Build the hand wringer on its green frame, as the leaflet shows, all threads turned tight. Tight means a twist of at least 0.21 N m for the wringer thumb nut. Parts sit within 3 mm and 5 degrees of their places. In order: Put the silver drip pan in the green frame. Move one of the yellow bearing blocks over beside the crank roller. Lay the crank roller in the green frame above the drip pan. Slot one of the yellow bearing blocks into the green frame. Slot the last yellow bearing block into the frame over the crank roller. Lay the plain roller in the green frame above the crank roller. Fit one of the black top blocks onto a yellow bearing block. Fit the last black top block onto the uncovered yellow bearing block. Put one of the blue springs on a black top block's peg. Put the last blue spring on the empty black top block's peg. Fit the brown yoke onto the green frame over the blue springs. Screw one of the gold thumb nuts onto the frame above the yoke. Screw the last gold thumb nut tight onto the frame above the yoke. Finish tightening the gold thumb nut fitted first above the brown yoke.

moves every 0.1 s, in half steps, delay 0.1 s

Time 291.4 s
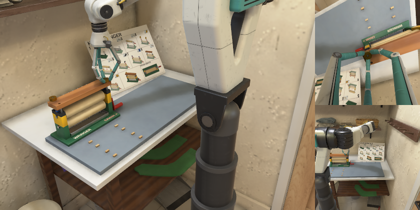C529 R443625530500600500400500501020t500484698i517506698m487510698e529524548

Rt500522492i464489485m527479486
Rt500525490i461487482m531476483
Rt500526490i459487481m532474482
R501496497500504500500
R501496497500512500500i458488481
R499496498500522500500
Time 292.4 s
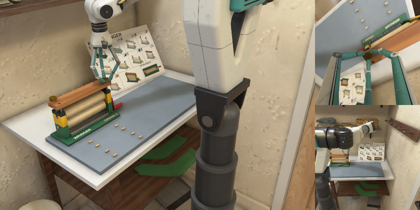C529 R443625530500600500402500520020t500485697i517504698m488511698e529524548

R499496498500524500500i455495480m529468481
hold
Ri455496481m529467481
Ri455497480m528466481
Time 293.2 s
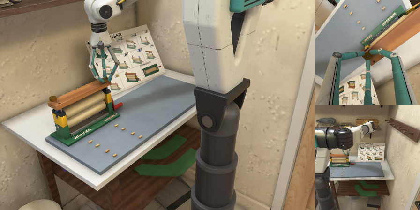C529 R443625530500600500406500534020t500484697i516505698m487511698e528524548

R502496499500526500500
R500496500500530500500t501525490i455498480m529466480
R500496500500528500500
Rt501525491i455499481m529466480
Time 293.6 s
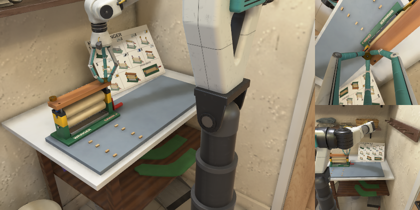C529 R443625530500600500409500542020t500485697i515506698m485510698e529524548

hold
hold
hold
Rt501528489i484486492m531467479
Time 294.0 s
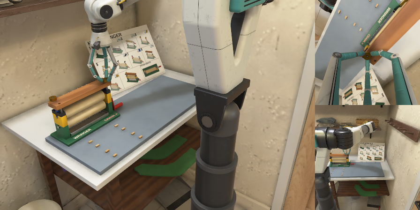C529 R442625530500600500414499551020t500483698i496516694m486507698e529524548

Rt500525491i504484502m525498492
R490496502t500519493i509489504m521504495
Rt500504498i519502508m506512502
Rt500488502i536511511m488522507
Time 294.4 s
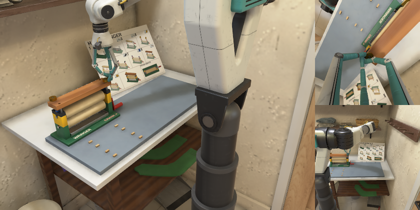C529 R444625530500600500414500551019t500490696i480501687m494483691e529524548

Rt500484503i536516511m482526508
Rt500484503i538515511
Rt500493501i533514509m493513502
Rt500499500i534514509m499505500
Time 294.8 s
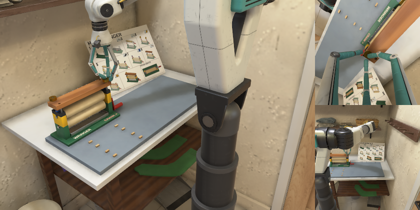C529 R443624531499600500414499552025t500474699i504505693m477508699e529524548

Ri533515509m501503500
Ri532515508m501500500
Ri516508504
Ri489495498
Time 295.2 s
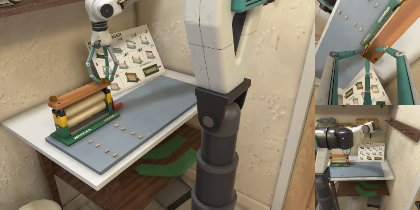C529 R443624530499600500414499552048t500473699i533517701m477513699e529524548

Ri485494498
Ri486494497
Ri493497499
hold
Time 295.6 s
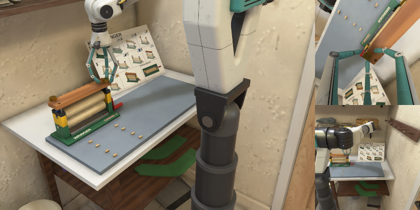C529 R443625530499600500414499551042t500473699i525514700m477513699e529524548

hold
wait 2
R501482497
R501470497502498499500
R501464497502494499500
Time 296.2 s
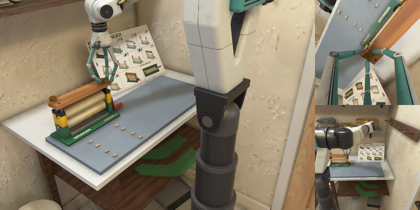C529 R443625530500600500414500551040t500473699i522513700m477513699e529524548

R500468496500488500500
R501478497500480500500e500488500
R501486497500474500500e500492500
R501492497500466500500e500494500
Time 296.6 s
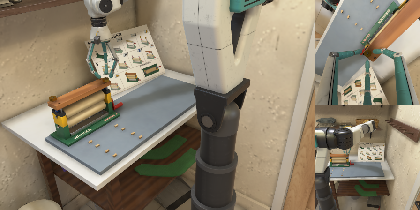C529 R443620530500600500412499548040t500473699i522513700m477513699e530522549

R501494497500462500500
R499496498502458499500
R501496497501458497500
R501496497501460497500
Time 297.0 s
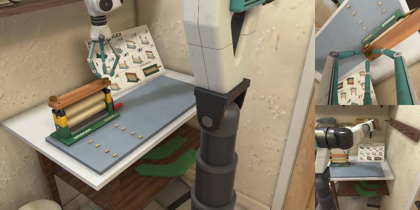C529 R443619531500600500404499527040t500473699i522513700m477513699e530521549

R500498496500464500500
R501500497500474500500
R501502497500482500500
hold
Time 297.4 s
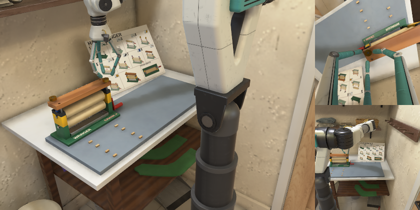C529 R443619531500600501400500506040t500473699i522513700m477513699e530521549

hold
hold
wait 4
R498510494
R498522494498500501500
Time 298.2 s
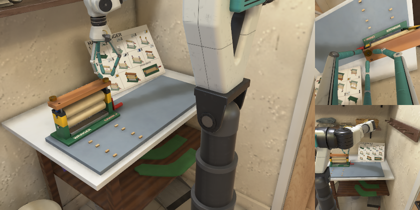C529 R443619531500600501400500502040t500473699i522513700m477513699e529521548

R498532494
R499532496
hold
hold
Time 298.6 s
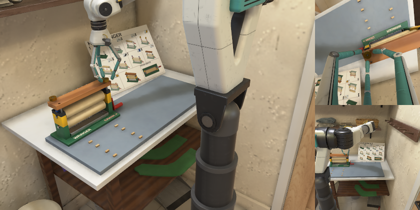C529 R443623530500600500400500502040t500473699i522513700m477513699e529524548

R500502496
hold
Rt500505500i495497500m505497500
Rt500511500i491495500m509495500
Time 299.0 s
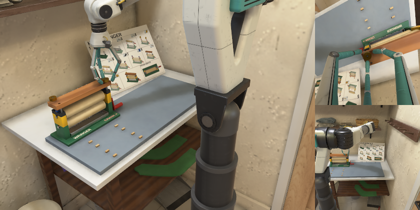C529 R442625530500600500400500502040t500473699i522513700m477513699e528525548

Rt500504499i494497499m505497499
Rt500514496i482490494m518490494
Rt500521492i473485488m528484488
Rt500517495i478488491m523487491
